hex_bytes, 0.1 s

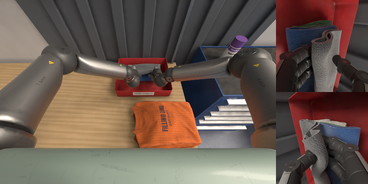R 126 641 586, -1 60 80, 0 80 -60, 6, tips 0 -10 147, 23 4 147, 0 14 148, -23 5 147. L -29 643 580, 0 60 80, 0 -80 60, 24, tips 0 30 146, 23 -11 147, 0 -12 147, -23 -11 147. Base. Head 0 57. Camera 1527, 0 84 54, 100 0 0

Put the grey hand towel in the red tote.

800800800800800800FFF800800800800800800800800800800800800800800800800800800BED8008227F9800800800800800800800800800800800800800800
